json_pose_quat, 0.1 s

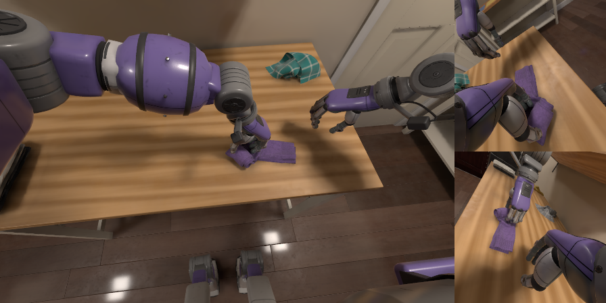R 412 -301 877, 0 0 -100, 53 84 0, 29, tips 15 25 124, 21 69 125, 4 69 125, -12 70 121. L 384 -77 836, -4 32 -95, -13 94 32, 47, tips 15 -16 125, 21 -78 125, 4 -78 125, -12 -78 122. Base. Head -6 63. Camera 147 -6 1300, 45 -4 -89, -10 -100 0
{"right": {"position": [0.412, -0.301, 0.877], "rotation": [0.003, -0.279, -0.960, -0.001], "gripper": 0.029, "thumb": [0.015, 0.025, 0.124], "index": [0.021, 0.069, 0.125], "middle": [0.004, 0.069, 0.125], "ring": [-0.012, 0.070, 0.121]}, "left": {"position": [0.384, -0.077, 0.836], "rotation": [0.010, 0.068, -0.984, -0.164], "gripper": 0.047, "thumb": [0.015, -0.016, 0.125], "index": [0.021, -0.078, 0.125], "middle": [0.004, -0.078, 0.125], "ring": [-0.012, -0.078, 0.122]}, "base": [0.000, 0.000, 0.000], "head": [-0.098, 1.100]}

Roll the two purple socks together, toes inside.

{"right": {"middle": [0.004, 0.070, 0.125]}, "left": {"position": [0.385, -0.083, 0.839], "rotation": [0.005, 0.069, -0.990, -0.119], "middle": [0.004, -0.079, 0.125]}, "head": [-0.098, 1.098]}
